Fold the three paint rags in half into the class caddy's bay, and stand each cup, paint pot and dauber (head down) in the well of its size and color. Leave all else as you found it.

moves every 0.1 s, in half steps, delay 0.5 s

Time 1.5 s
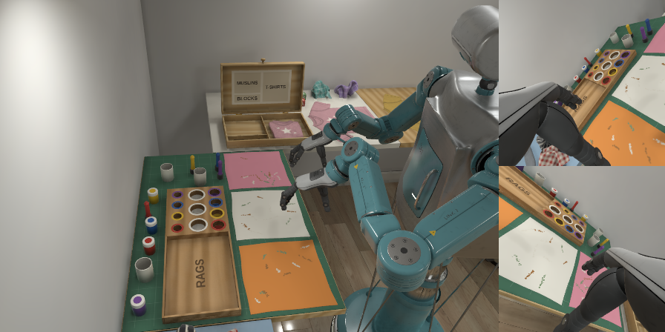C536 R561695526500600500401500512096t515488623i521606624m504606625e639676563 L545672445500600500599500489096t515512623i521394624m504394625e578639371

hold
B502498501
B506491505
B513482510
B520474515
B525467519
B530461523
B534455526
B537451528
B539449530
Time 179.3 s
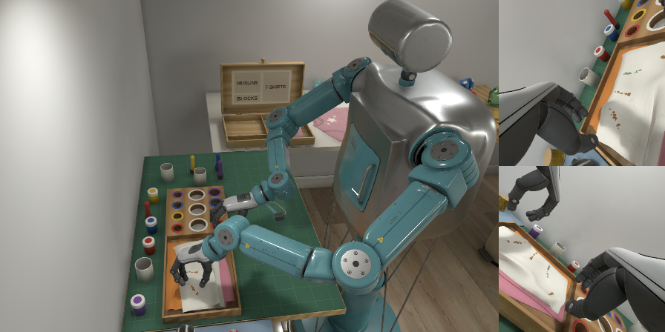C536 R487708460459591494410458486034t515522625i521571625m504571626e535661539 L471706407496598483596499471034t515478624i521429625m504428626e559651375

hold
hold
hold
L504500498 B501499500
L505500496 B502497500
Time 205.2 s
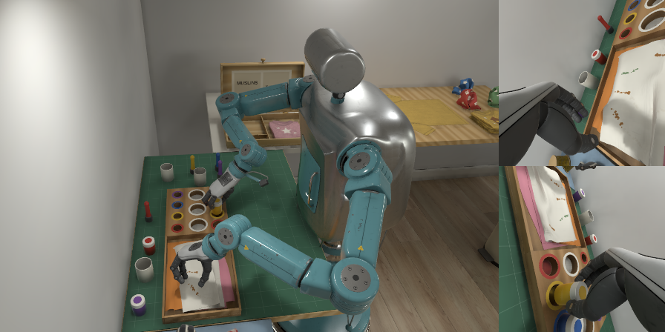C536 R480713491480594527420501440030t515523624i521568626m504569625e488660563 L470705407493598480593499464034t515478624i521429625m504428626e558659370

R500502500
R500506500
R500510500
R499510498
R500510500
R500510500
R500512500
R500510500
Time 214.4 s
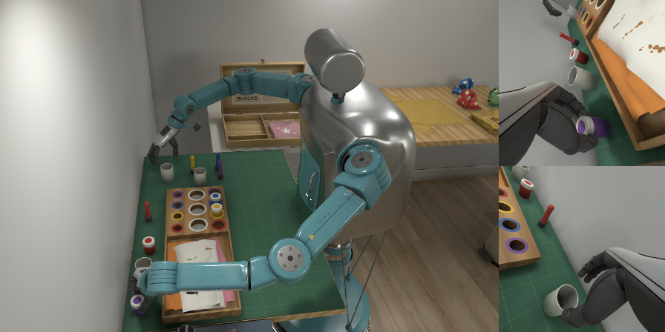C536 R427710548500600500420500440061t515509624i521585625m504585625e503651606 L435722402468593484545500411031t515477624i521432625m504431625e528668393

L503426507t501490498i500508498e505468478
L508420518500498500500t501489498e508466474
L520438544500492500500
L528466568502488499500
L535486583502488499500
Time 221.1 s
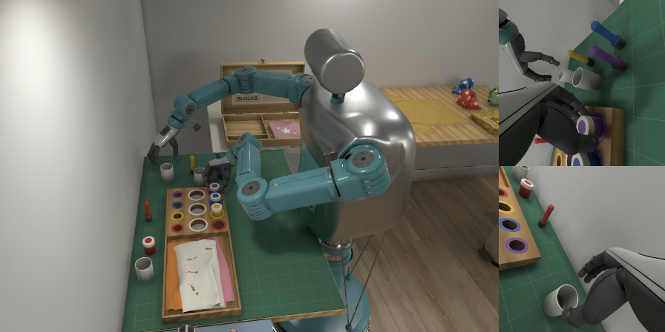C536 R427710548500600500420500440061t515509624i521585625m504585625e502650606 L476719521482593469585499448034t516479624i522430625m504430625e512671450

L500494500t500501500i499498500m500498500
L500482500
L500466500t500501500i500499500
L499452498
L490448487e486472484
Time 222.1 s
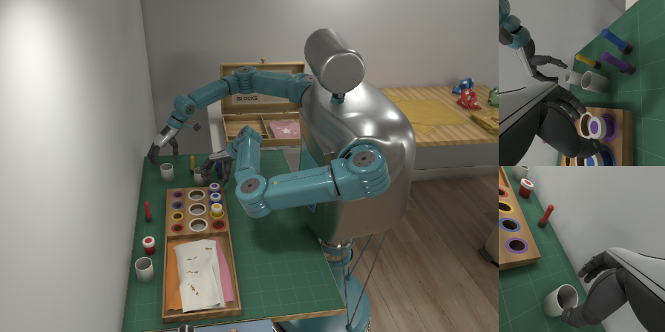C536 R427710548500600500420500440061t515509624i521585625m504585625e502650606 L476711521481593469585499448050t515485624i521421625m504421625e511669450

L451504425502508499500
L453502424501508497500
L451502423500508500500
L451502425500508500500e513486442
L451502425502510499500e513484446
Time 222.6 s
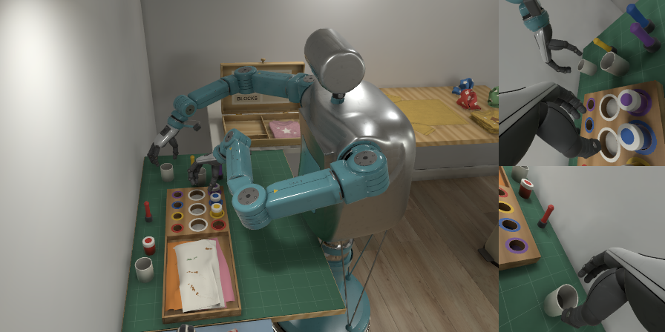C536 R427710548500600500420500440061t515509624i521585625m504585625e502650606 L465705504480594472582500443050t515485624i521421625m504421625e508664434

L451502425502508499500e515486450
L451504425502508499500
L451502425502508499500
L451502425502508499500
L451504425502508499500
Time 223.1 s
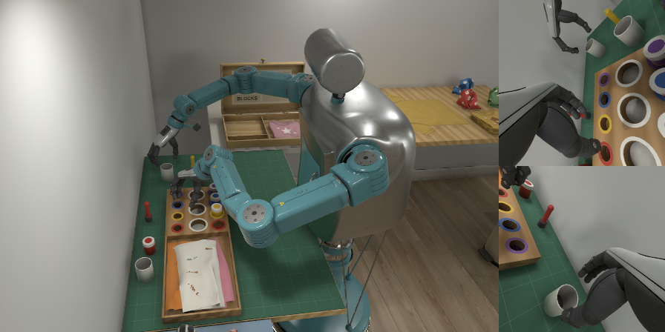C536 R427710548500600500420500440061t515509624i521585625m504585625e502650606 L453706485479594474577500436050t515485624i521421625m504421625e511662417

L454510431502508499500
L460524444502506499500
L468538464500504500500
L478548481
L487548495
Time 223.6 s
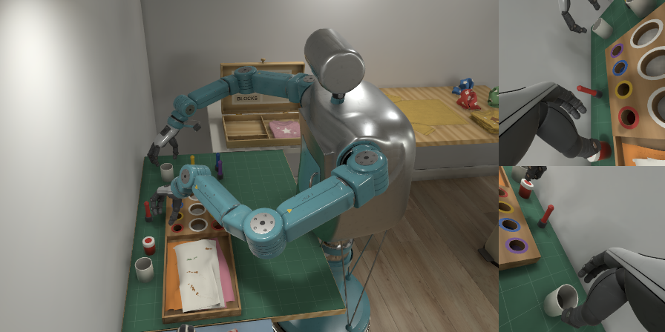C536 R427710548500600500420500440061t515509624i521585625m504585625e502650606 L440707465478595477572500431050t515485624i521421625m504421625e515659406

L491542500
L494532501
L497524499
L500516500
hold
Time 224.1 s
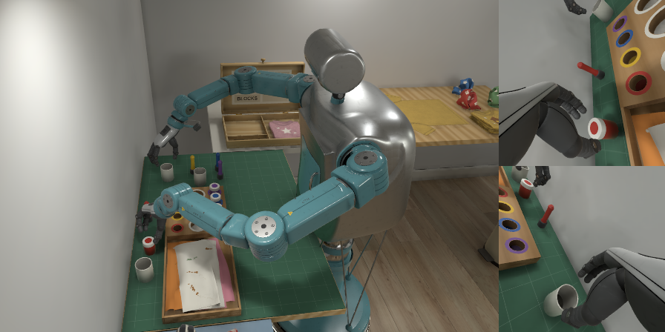C536 R427710548500600500420500440061t515509624i521585625m504585625e502650606 L431716454478595479569500428050t515485624i521421625m504421625e516661405

hold
hold
Lt500495500i500505500m500505500
hold
Lt500495500i500505500
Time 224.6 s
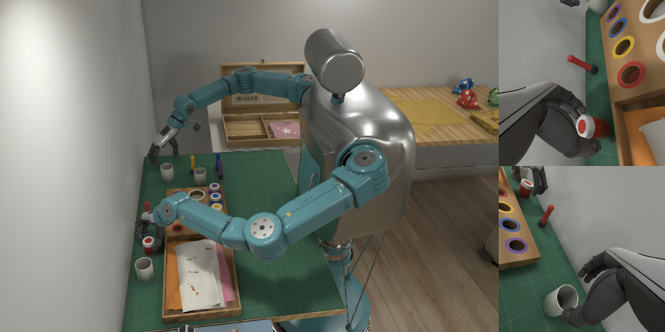C536 R427710548500600500420500440061t515509624i521585625m504585625e502650606 L430722454477595479569500428050t515485624i521421625m504421625e516665408

Lt500496500i500505500m500505500
Lt500496500i500505500m500505500
Lt500496500i500505500
Lt500496500i500505500m500505500
Lt500501500i500505500m500505500
Lt500501500i500499500m500502500
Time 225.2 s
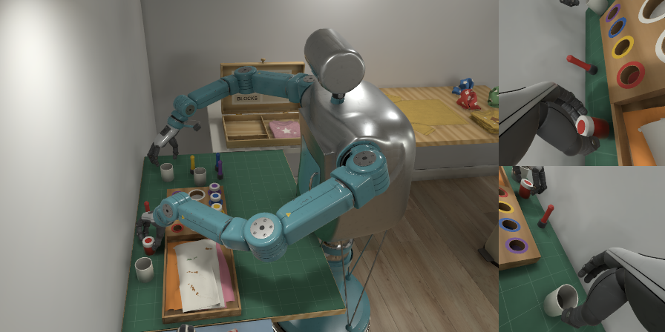C536 R427710548500600500420500440061t515509624i521585625m504585625e502650606 L430722454477595479569500428040t515481624i521426625m504425625e516665408

Lt500495499i500502500m501500500
Lt500489498i500503499
Li500505499m500500499
Li500506499m500503499
Lt501492499m500504499
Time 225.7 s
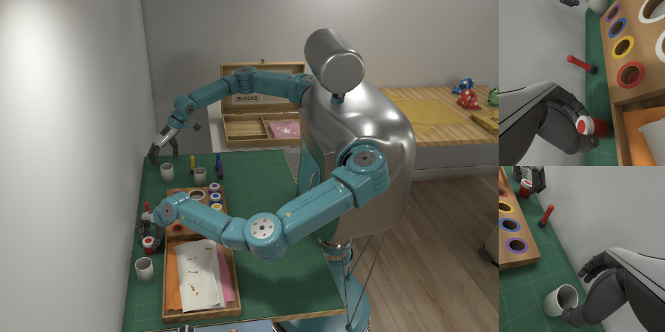C536 R427710548500600500420500440061t515509624i521585625m504585625e502650606 L430722454477595479569500428033t515480625i521432626m504432625e516665408

hold
hold
Lt501491498
L500498500t501490498
L500488500i499506498
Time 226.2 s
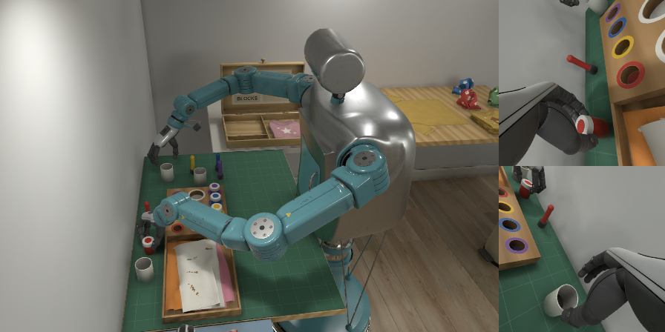C536 R427710548500600500420500440061t515509624i521585625m504585625e502650606 L430722454477595479569500428031t515477624i521431626m504430625e516665408

L500474500
L500458500e496474491
L502446499t501490498
L513436505500496500500t501489498i500507499m500504499
L529434516500490500500
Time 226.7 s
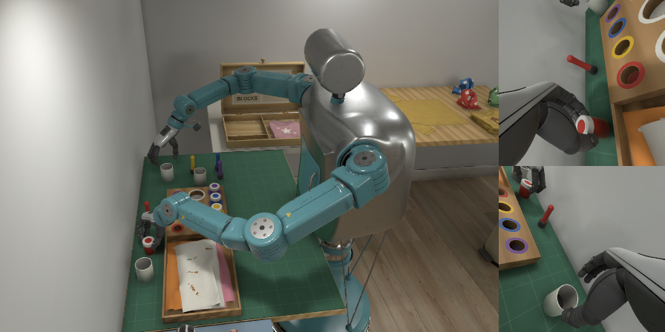C536 R427710548500600500420500440061t515509624i521585625m504585625e502650606 L430722454478595479569500428031t515477624i521432626m504431625e516665408

L551454526500484500500
L569480533499478498500i500507498
L577498536501476497500
L578500538502474499500
L578500538500474500500e501510502
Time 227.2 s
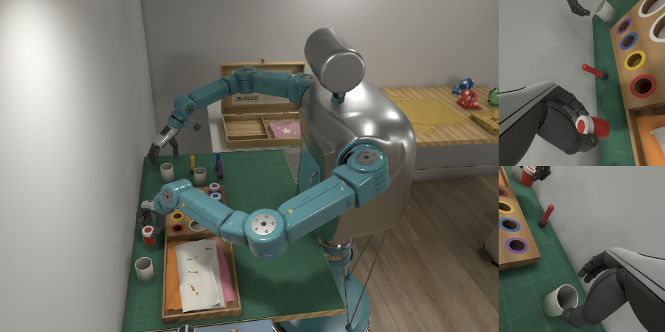C536 R427710548500600500420500440061t515509624i521585625m504585625e502650606 L432709455478595478571500429031t516477624i521432625m504431625e516659405

L579500539500474500500
L577500540500476500500
L579500539500476500500
L578500538499474498500
L576502538501474497500
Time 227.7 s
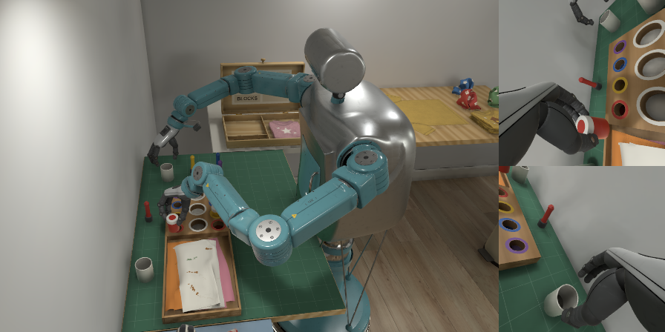C536 R427710548500600500420500440061t515509624i521585625m504585625e502650606 L451705464483595474584501445030t516477624i522432625m504431625e518660401

L567506533500478500500e487518541
L556514528500482500500
L537526519499488498500
L519534509499494498500
L506532504
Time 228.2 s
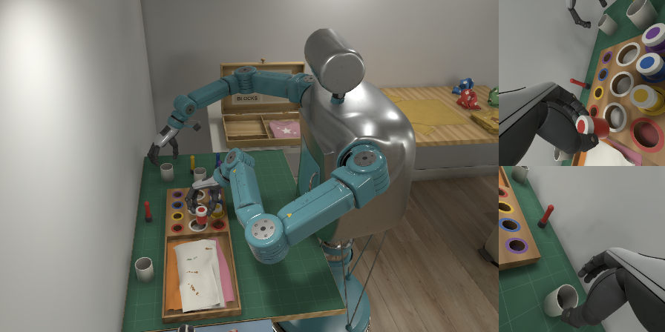C536 R427710548500600500420500440061t515509624i521585625m504585625e502650606 L472705474489595471594501466030t516477624i522432625m504431625e517664407

L500524500
L500514500
hold
hold
hold
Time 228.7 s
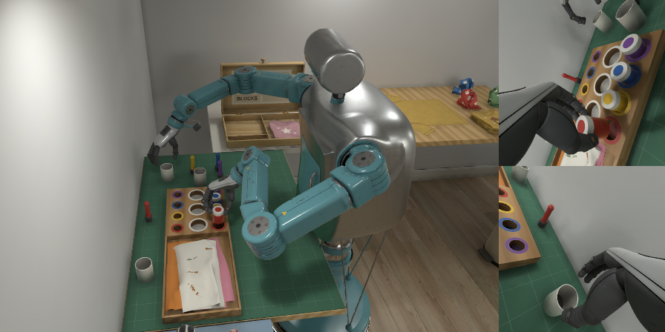C536 R427710548500600500420500440061t515509624i521585625m504585625e502650606 L482710479492595470597501477030t516477624i522432625m504431625e515670414

L499500498
L501502497
L502504499
L502506499
L500508500
L500510500
L500510500
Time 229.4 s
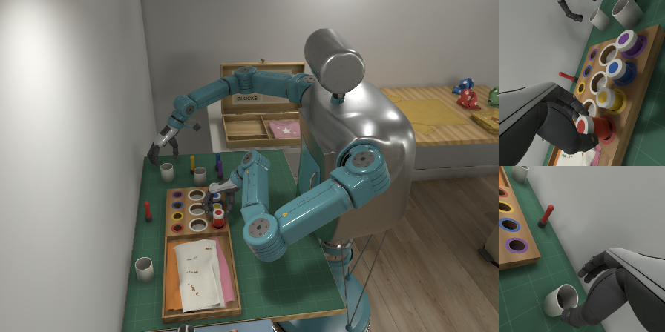C536 R427710548500600500420500440061t515509624i521585625m504585625e502650606 L482713479492595470597501477030t516477624i522432625m504431625e516672414

L500510500
L500510500
L500512500
L500512500
L500510500
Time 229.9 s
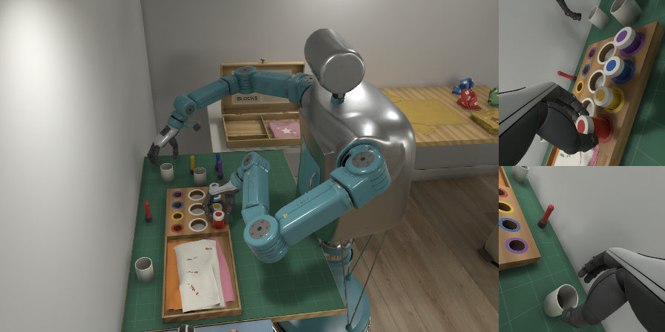C536 R427710548500600500420500440061t515509624i521585625m504585625e502650606 L483715479492595470597500477030t516477624i522432625m504431625e517673414

L500508500
hold
L500504500
hold
L500502500
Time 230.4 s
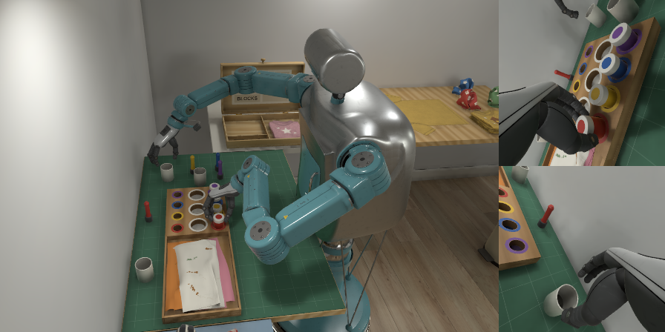C536 R427710548500600500420500440061t515509624i521585625m504585625e502650606 L483718479493595470597500477030t516477624i522432625m504431625e518674414

hold
L500502500
hold
hold
Lt501494499i499503499m500502499
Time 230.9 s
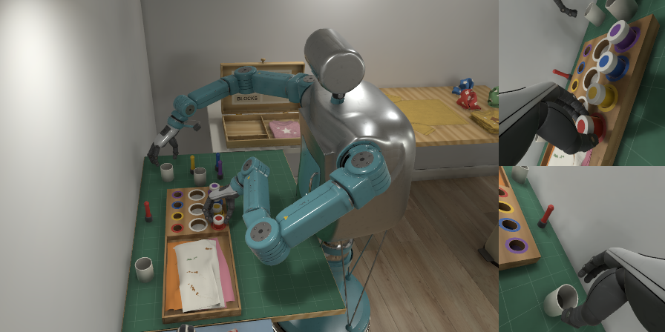C536 R427710548500600500420500440061t515509624i521585625m504585625e502650606 L483719479492595470597501477030t516477624i522432625m504431625e518675414

L500500500t501500500i500501500m500501500
Lt500501500i500499500m500499500
Lt500502500i500498500m500498500
Lt500502500i500498500m500497500
Lt500503500i500497500m500497500
Lt500507500i500492500m500492500
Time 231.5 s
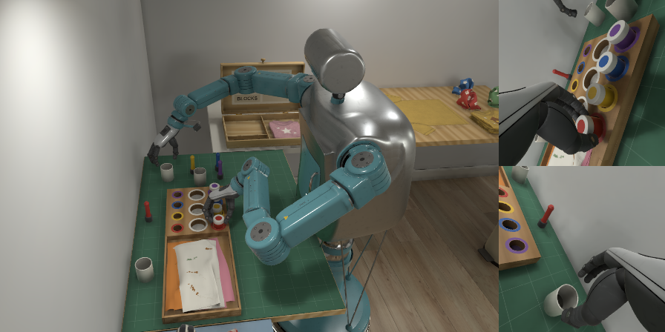C536 R427710548500600500420500440061t515509624i521585625m504585625e502650606 L483719479492595470597500477031t516477624i521432625m504431625e518675414

Lt500505500
hold
hold
L500486500t500503500i500496500m500497500
L500472500t499506500i500493500m500494500e491482500
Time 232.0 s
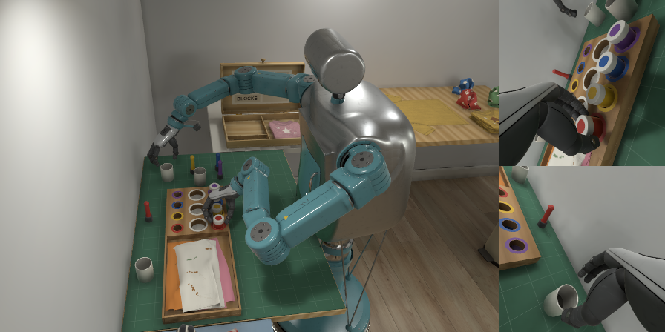C536 R427710548500600500420500440061t515509624i521585625m504585625e502650606 L483719479492595470597500477037t516481625i522428625m504428625e518675414

L499456498e487474499
L495448494500502500500
L479450478500510500500t500502500
L460460459500518500500
L447478445500526500500
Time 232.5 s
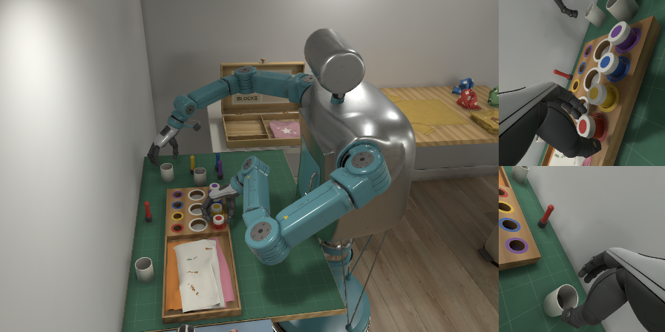C536 R427710548500600500420500440061t515509624i521585625m504585625e502650606 L483718479492595470597500477051t516486625i522420625m504420625e518675414

L445494439500528500500
L443500440500528500500
L443502440500528500500
L442502438500528500500e529472452
L442502438500530500500e525472458
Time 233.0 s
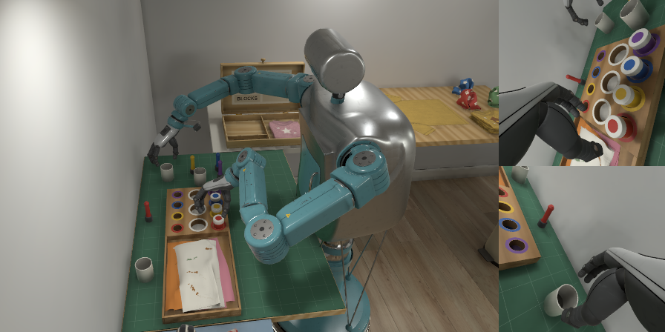C536 R427710548500600500420500440061t515509624i521585625m504585625e502650606 L477706473490595471595501468060t515491625i522415625m504416625e517667408

R500504500 L443502440500530500500e520476467
R500508500 L443502440500528500500
R500510500 L443502440500528500500
R500514500 L445502439501528502500
R500518500 L444502438501528502500
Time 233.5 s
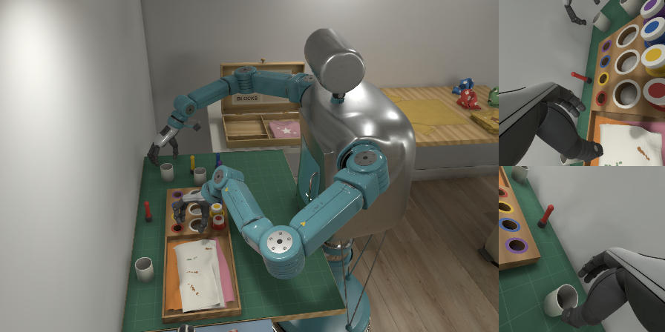C536 R427710548500600500420500440061t515509624i521585625m504585625e502650606 L461706457483595474583500445061t515491625i522415625m504416625e524660393

R500520500 L442502438498528501500
R500522500 L446510447498526501500
R500522500 L453522458500522500500
R501520497 L466538473500514500500
R499518498 L476546486
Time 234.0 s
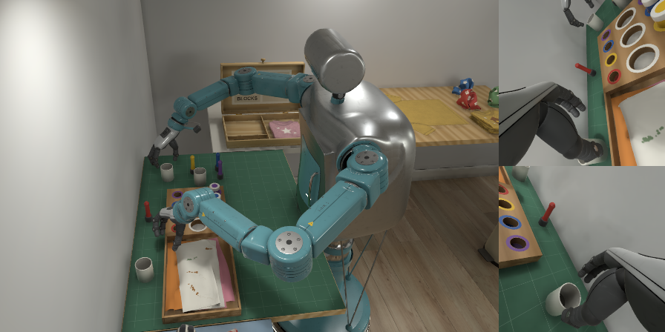C536 R427712548500600500420500440061t515509624i521585625m504585625e502651606 L446707441477595480566500425061t515491625i522415625m504416625e528655387

R500516500 L487546495498502501500
R501512502 L492538497
R500508500 L496528500
R500506500 L497520499
L500512500
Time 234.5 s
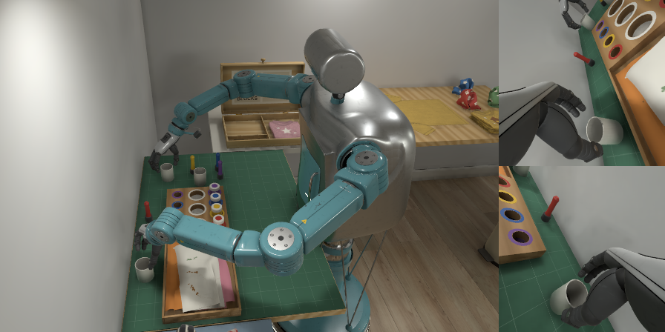C536 R427718548500600500420500440061t515509624i521585625m504585625e502654605 L434712430474595484552500414061t515491625i522415625m504416625e524657392

hold
hold
Rt501504500i500497500m500497500 Lt500498500i500503500m500503500
Rt501506500i500495500m500495500 Lt500495500i500505500m500505500
Rm500495500
